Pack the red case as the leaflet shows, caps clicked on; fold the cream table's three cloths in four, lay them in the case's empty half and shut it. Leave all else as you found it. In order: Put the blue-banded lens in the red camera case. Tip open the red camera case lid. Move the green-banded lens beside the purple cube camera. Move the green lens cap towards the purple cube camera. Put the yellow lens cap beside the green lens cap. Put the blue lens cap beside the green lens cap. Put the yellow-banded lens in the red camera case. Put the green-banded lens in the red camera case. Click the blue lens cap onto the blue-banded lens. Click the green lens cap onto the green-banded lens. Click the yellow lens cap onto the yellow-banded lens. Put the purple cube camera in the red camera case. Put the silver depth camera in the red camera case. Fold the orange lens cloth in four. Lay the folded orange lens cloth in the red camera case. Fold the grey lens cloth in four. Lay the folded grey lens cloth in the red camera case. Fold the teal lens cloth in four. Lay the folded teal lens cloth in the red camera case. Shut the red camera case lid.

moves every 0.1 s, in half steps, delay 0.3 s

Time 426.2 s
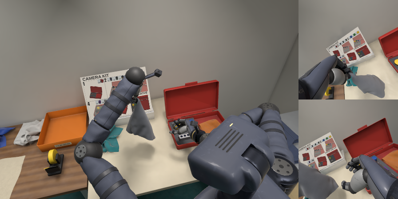C540 R518692420416547527530500595040t515520624i521574625m504575625r487575622l472576610e624660409 L473643424500600500541500409000t512452623i521448626m501450626r487453622l472451609e439635347

hold
hold
hold
hold
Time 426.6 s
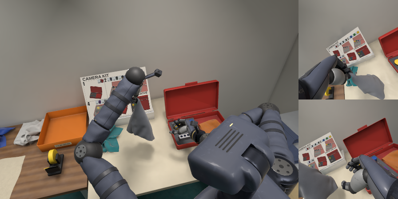C540 R518692420416547527530500595040t515520624i521574625m504575625r487575622l472576610e624660409 L473643424500600500541500409000t512452623i521448626m501450626r487453622l472451609e439635347

hold
hold
hold
hold
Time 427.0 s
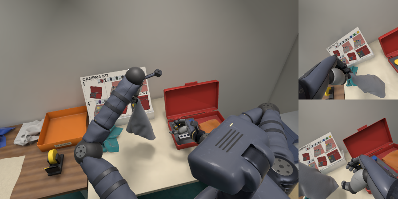C540 R518692420416547527530500595040t515520624i521574625m504575625r487575622l472576610e624660409 L473643424500600500541500409000t512452623i521448626m501450626r487453622l472451609e439635347

hold
hold
hold
hold
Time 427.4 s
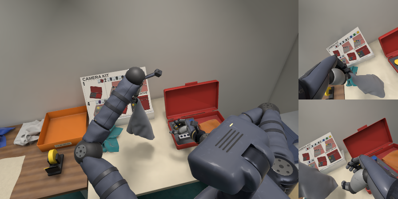C540 R518692420416547527530500595040t515520624i521574625m504575625r487575622l472576610e624660409 L473643424500600500541500409000t512452623i521448626m501450626r487453622l472451609e439635347

hold
hold
hold
L499500498501508502500
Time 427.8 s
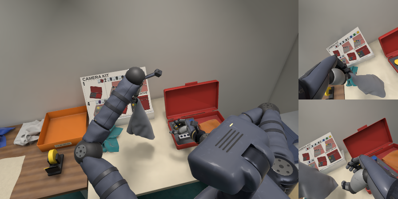C540 R518692420416547527530500595040t515520624i521574625m504575625r487575622l472576610e624660409 L473643424500600500541500409000t512452623i521448626m501450626r487453622l472451609e439635347

L501500497503516505500
L500500496505520509500
L500498496506524511500e482504483
L500498496506528511500
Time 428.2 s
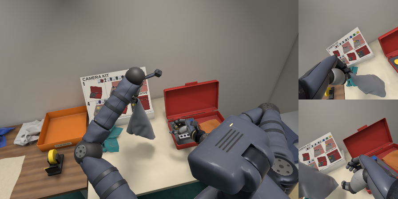C540 R518692420416547527530500595040t515520624i521574625m504575625r487575622l472576610e624660409 L473643424499600500539501408000t512452623i521448626m501450626r487453622l472451609e438635347

L500500496506528511500
L501502497506528511500
L498500496507528510500
L500498496507528510500
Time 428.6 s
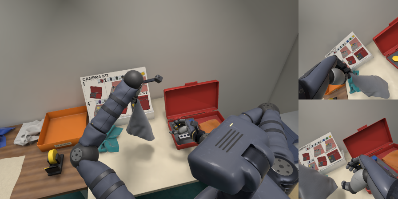C540 R518692420416547527530500595040t515520624i521574625m504575625r487575622l472576610e624660409 L473643423492600506519507402000t512452623i521448626m501450626r487453622l472451609e434637344

L500500496506528511500
L500500496507528512500i497523489
L500500496507528512500
L499500494506528511500
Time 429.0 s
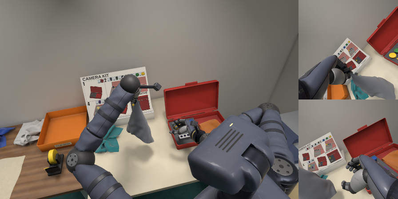C540 R518692420416547527530500595040t515520624i521574625m504575625r487575622l472576610e624660409 L472643422486598513498513401000t512451623i521447626m501449626r487453622l472451609e431639341

L500500496506528511500
L498500496507528510500
L498500496507528510500t507472484
L497502495506528511500
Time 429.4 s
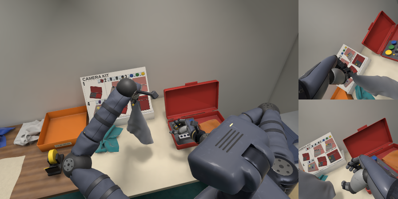C540 R518692420416547527530500595040t515520624i521574625m504575625r487575622l472576610e624660409 L472643422481596521476516404000t512451622i523447626m502451626r487453622l472451609e428642338

L499502494506528511500e487508484
L500500496506528511500
L500500496506528511500
L498500496506528511500
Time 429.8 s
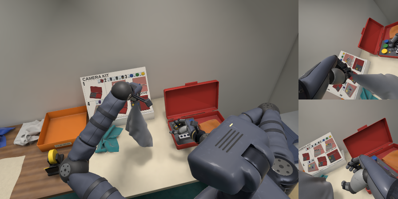C540 R518692420416547527530500595040t515520624i521574625m504575625r487575622l472576610e624660409 L472643421478593530455518412000t513450622i523447626m502451626r487453622l472451609e425645335

L498500496506528511500
L497500495506528511500
L497500495506528511500
L497500495506528511500
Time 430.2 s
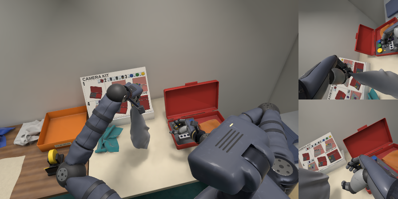C540 R518692420416547527530500595040t515520624i521574625m504575625r487575622l472576610e624660409 L472643421478590538439517423000t513450622i523447627m502451626r487453622l472451609e424646334

L498502496506526511500
L498502496506528511500
L498500496506528511500
L497500495506528511500
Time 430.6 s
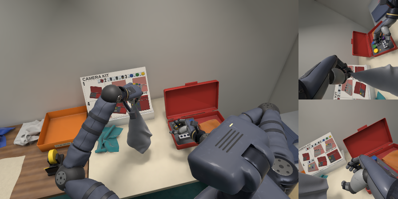C540 R518692420416547527530500595040t515520624i521574625m504575625r487575622l472576610e624660409 L471643420480586547421514440000t513449622i523447627m502451626r487453622l472451609e423649332

L497502495506528511500
L498500496506528511500
L498500496506528511500
L498502496506528511500
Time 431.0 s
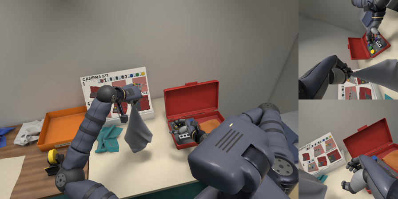C540 R518692420416547527530500595040t515520624i521574625m504575625r487575622l472576610e624660409 L471643419484582555409510459000t513449622i523447627m502451626r487453622l472451609e422651332

L498502496506526511500e499500498
L498500496505520509500
L498498496503514505500
hold
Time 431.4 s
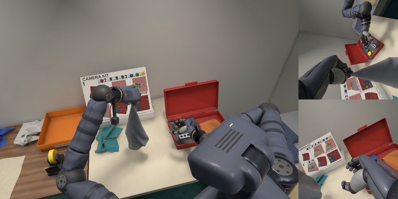C540 R518692420416547527530500595040t515520624i521574625m504575625r487575622l472576610e624660409 L470643419490578561402504479000t513449622i523447627m502451626r487453622l472451609e422652332

L500500500501502502500
hold
hold
hold
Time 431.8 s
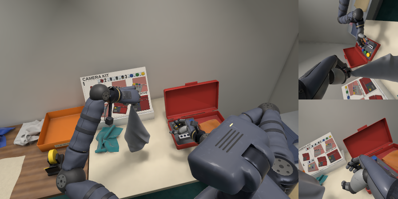C540 R518692420416547527530500595040t515520624i521574625m504575625r487575622l472576610e624660409 L470643419492577564401501487000t513449622i523447627m502451626r487453622l472451609e423652332

hold
hold
hold
hold
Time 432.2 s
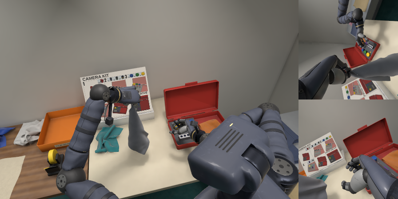C540 R518692420416547527530500595040t515520624i521574625m504575625r487575622l472576610e624660409 L470643419492576564401500487000t513449622i523447627m502451626r487453622l472451609e423652332

hold
hold
hold
hold
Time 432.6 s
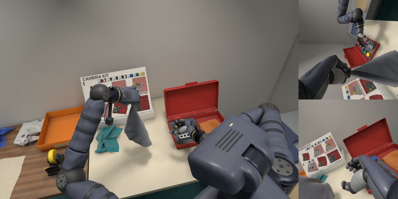C540 R518692420416547527530500595040t515520624i521574625m504575625r487575622l472576610e624660409 L470643419492576564401500487000t513449622i523447627m502451626r487453622l472451609e423652332

hold
hold
hold
hold
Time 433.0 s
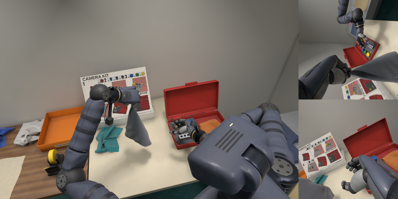C540 R518692420416547527530500595040t515520624i521574625m504575625r487575622l472576610e624660409 L470643419492576564401500487000t513449622i523447627m502451626r487453622l472451609e423652332

hold
hold
hold
hold
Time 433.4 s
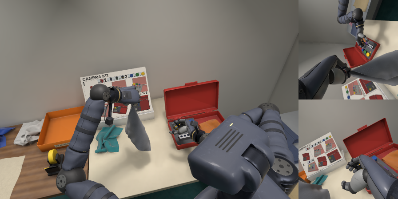C540 R518692420416547527530500595040t515520624i521574625m504575625r487575622l472576610e624660409 L470643419492576564401500487000t513449622i523447627m502451626r487453622l472451609e423652332

hold
hold
hold
hold
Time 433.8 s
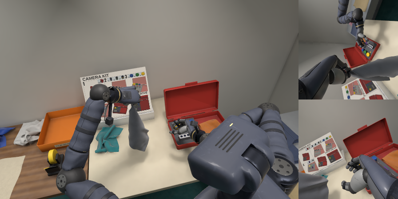C540 R518692420416547527530500595040t515520624i521574625m504575625r487575622l472576610e624660409 L470643419492576564401500487000t513449622i523447627m502451626r487453622l472451609e423652332

hold
hold
hold
hold
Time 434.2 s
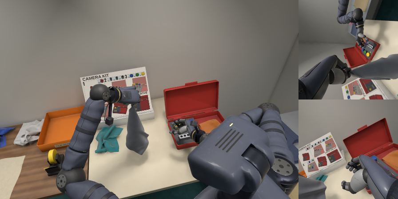C540 R518692420416547527530500595040t515520624i521574625m504575625r487575622l472576610e624660409 L470643419492576564401500487000t513449622i523447627m502451626r487453622l472451609e423652332

hold
hold
hold
hold
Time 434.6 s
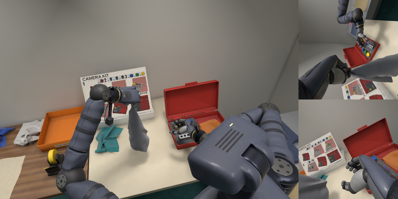C540 R518692420416547527530500595040t515520624i521574625m504575625r487575622l472576610e624660409 L470643419492576564401500487000t513449622i523447627m502451626r487453622l472451609e423652332

hold
hold
hold
hold
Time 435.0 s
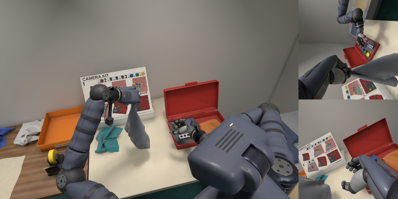C540 R518692420416547527530500595040t515520624i521574625m504575625r487575622l472576610e624660409 L470643419492576564401500487000t513449622i523447627m502451626r487453622l472451609e423652332

hold
hold
hold
hold
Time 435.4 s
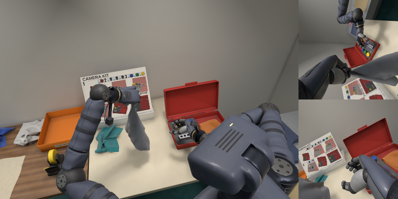C540 R518692420416547527530500595040t515520624i521574625m504575625r487575622l472576610e624660409 L470643419492576564401500487000t513449622i523447627m502451626r487453622l472451609e423652332

hold
hold
hold
hold
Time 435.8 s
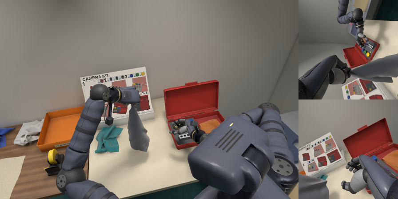C540 R518692420416547527530500595040t515520624i521574625m504575625r487575622l472576610e624660409 L470643419492576564401500487000t513449622i523447627m502451626r487453622l472451609e423652332

hold
hold
hold
hold
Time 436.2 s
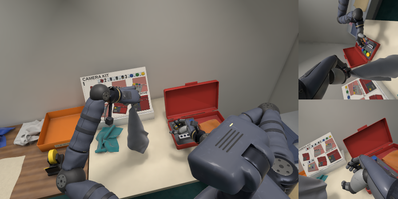C540 R518692420416547527530500595040t515520624i521574625m504575625r487575622l472576610e624660409 L470643419492576564401500487000t513449622i523447627m502451626r487453622l472451609e423652332

hold
hold
hold
hold
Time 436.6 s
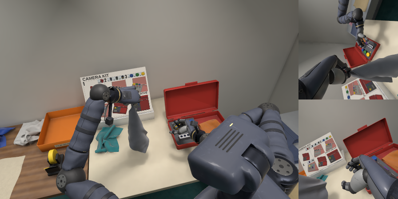C540 R518692420416547527530500595040t515520624i521574625m504575625r487575622l472576610e624660409 L470643419492576564401500487000t513449622i523447627m502451626r487453622l472451609e423652332

hold
hold
hold
hold
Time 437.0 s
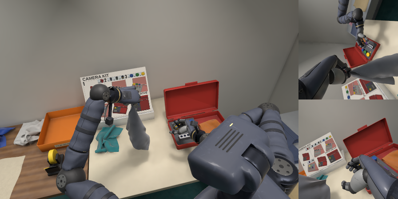C540 R518692420416547527530500595040t515520624i521574625m504575625r487575622l472576610e624660409 L470643419492576564401500487000t513449622i523447627m502451626r487453622l472451609e423652332

hold
hold
hold
hold
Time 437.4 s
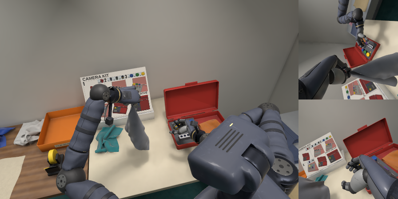C540 R518692420416547527530500595040t515520624i521574625m504575625r487575622l472576610e624660409 L470643419492576564401500487000t513449622i523447627m502451626r487453622l472451609e423652332

hold
hold
hold
hold
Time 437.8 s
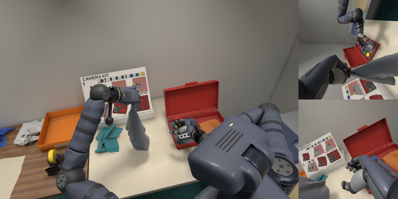C540 R518692420416547527530500595040t515520624i521574625m504575625r487575622l472576610e624660409 L470643419492576564401500487000t513449622i523447627m502451626r487453622l472451609e423652332

hold
hold
hold
hold
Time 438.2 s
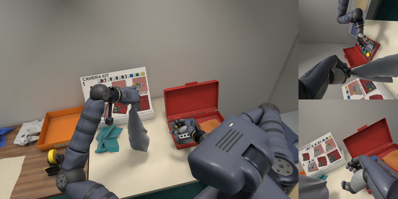C540 R518692420416547527530500595040t515520624i521574625m504575625r487575622l472576610e624660409 L470643419492576564401500487000t513449622i523447627m502451626r487453622l472451609e423652332

hold
hold
L500500500502496495500
L501500502502492492500
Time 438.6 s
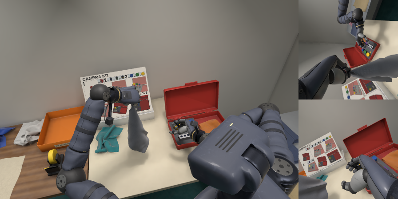C540 R518692420416547527530500595040t515520624i521574625m504575625r487575622l472576610e624660409 L470643419492576564401500487000t513449622i523447627m502451626r487453622l472451609e423652332

L499500503505488488500
L499498503508484485500
L499498503507484483500
L502498504507484483500
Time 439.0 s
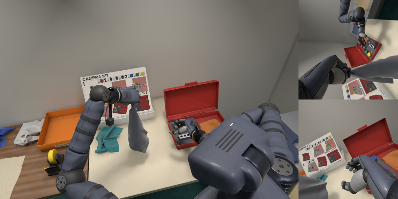C540 R518692420416547527530500595040t515520624i521574625m504575625r487575622l472576610e624660409 L470643419492576564401503484000t513449622i523447627m502451626r487453622l472451609e422653332

L500500504507484483500
L500500504507484483500
L502498504507484483500
L501498502507484483500
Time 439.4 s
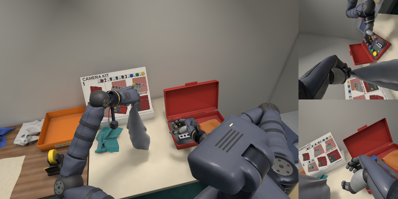C540 R518692420416547527530500595040t515520624i521574625m504575625r487575622l472576610e624660409 L470643420494574567406518472000t513449622i523447627m502451626r487453622l472451609e420657328

L499498503507484483500
L500500504508484482500
L500500504508482482500
L500500504508482485500
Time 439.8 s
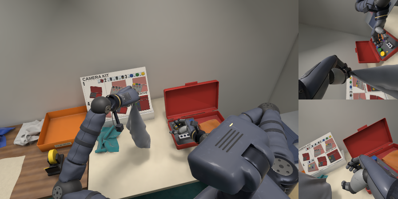C540 R518692420416547527530500595040t515520624i521574625m504575625r487575622l472576610e624660409 L470642421495571570413531462000t513449622i523447627m502451626r487453622l472451609e418661325

L502498504508484485500
L502498504507484483500
L499498503507484483500
L499500503507484483500
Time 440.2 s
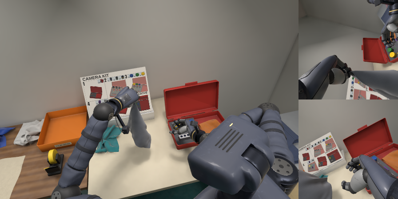C540 R518692420416547527530500595040t515520624i521574625m504575625r487575622l472576610e624660409 L470642422494568573423543454000t513449622i523447627m502451626r487453622l472451609e417664322

L502500504507484483500
L502500504507484483500
L502500504507484483500
L500498504508482485500e505516504
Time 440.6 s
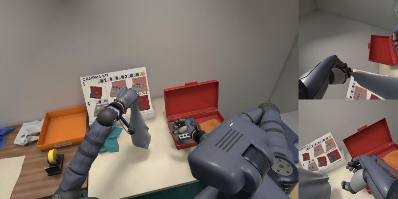C540 R518692420416547527530500595040t515520624i521574625m504575625r487575622l472576610e624660409 L470642423494565576433554448000t513449622i523447627m502451626r487453622l472451609e417666321

L500498504508482485500
L502498504507484483500
L502500504507484483500
L500500504507484483500
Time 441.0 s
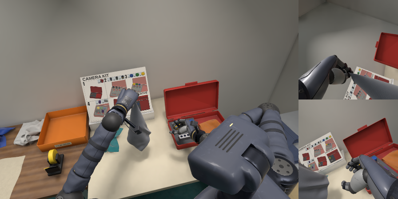C540 R518692420416547527530500595040t515520624i521574625m504575625r487575622l472576610e624660409 L470642424492562578449565443000t513449622i523447627m502451626r487453622l472451609e418671322

L500500504507484483500
L500500504507482483500
L502498504508482485500
L503498505508484485500
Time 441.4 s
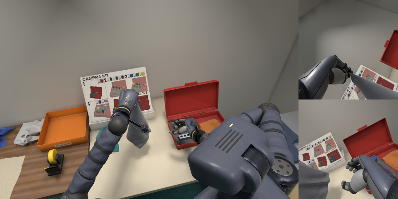C540 R518692420416547527530500595040t515520624i521574625m504575625r487575622l472576610e624660409 L471641425491559580465574442000t513449622i523447627m502451626r487453622l472451609e421677325

L502498504507484483500
L502500504505482484500
L502500504505482484500
L503500505507484483500
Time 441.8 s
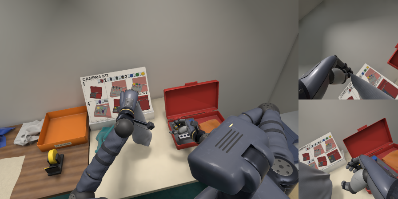C540 R518692420416547527530500595040t515520624i521574625m504575625r487575622l472576610e624660409 L471641426488556582482580443000t513449622i523447626m502451626r487453622l472451609e426683329

L501498506508484485500
L500500504508484485500
L501500502505486488500
L501498502502490492500
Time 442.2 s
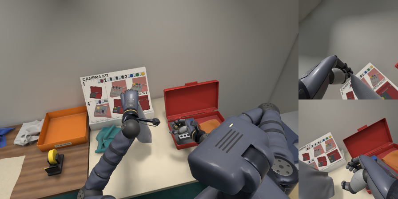C540 R518692420416547527530500595040t515520624i521574625m504575625r487575622l472576610e624660409 L471641427485554583500583445000t513449622i523447627m502451625r487453622l472451609e432688334

hold
L500500500
hold
hold
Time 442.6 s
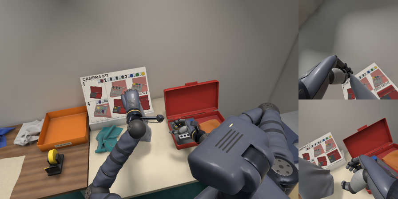C540 R518692420416547527530500595040t515520624i521574625m504575625r487575622l472576610e624660409 L471641428482553583511585448000t513449622i523447627m502451625r487453622l472451609e436690337

hold
hold
hold
hold
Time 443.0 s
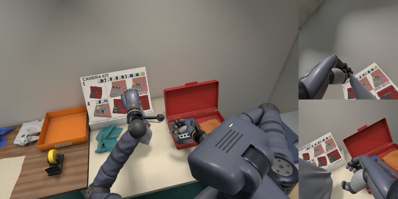C540 R518692420416547527530500595040t515520624i521574625m504575625r487575622l472576610e624660409 L471641428482553583511585448000t513449622i523447627m502451625r487453622l472451609e436690337

hold
hold
hold
hold
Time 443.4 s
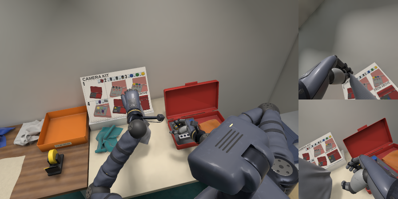C540 R518692420416547527530500595040t515520624i521574625m504575625r487575622l472576610e624660409 L471641428482553583511585448000t513449622i523447627m502451625r487453622l472451609e436690337

hold
hold
hold
hold
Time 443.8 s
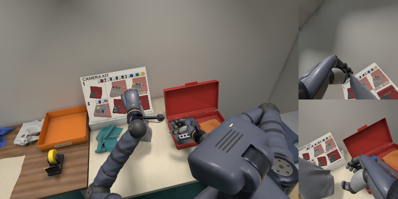C540 R518692420416547527530500595040t515520624i521574625m504575625r487575622l472576610e624660409 L471641428482553583511585448000t513449622i523447627m502451625r487453622l472451609e436690337

hold
hold
hold
hold
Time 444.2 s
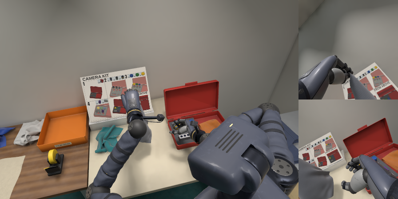C540 R518692420416547527530500595040t515520624i521574625m504575625r487575622l472576610e624660409 L471641428482553583511585448000t513449622i523447627m502451625r487453622l472451609e436690337

hold
hold
hold
hold
